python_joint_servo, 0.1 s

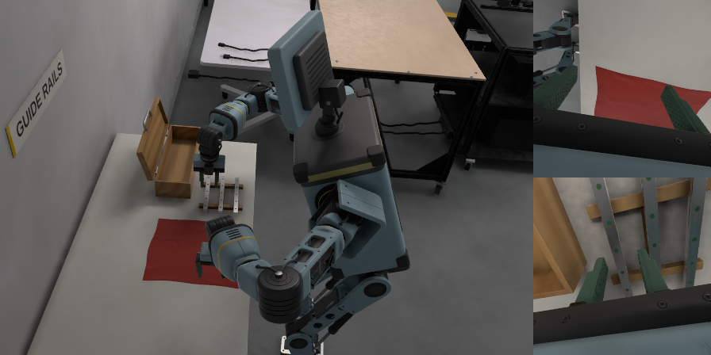R joints 95 47 -85 110 -104 86 -31, 454 -215 63, -1 1 -100, -100 -6 1, 41. L joints 134 65 -122 132 -88 69 -26, 363 262 129, -1 -12 -99, 100 0 -1, 110. Torso joints 438. Base. Camera 291 1263 1331, -2 -77 -63, -100 -4 8
right.servo_j([1.657, 0.821, -1.484, 1.920, -1.810, 1.507, -0.534])
right.gripper.move(0.041)
left.servo_j([2.337, 1.133, -2.122, 2.307, -1.539, 1.204, -0.457])
left.gripper.move(0.110)
torso.move(0.438)
base.move(0.000, 0.000, 0.000)

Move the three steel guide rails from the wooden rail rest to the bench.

right.servo_j([1.630, 0.812, -1.496, 1.876, -1.838, 1.474, -0.563])
right.gripper.move(0.038)
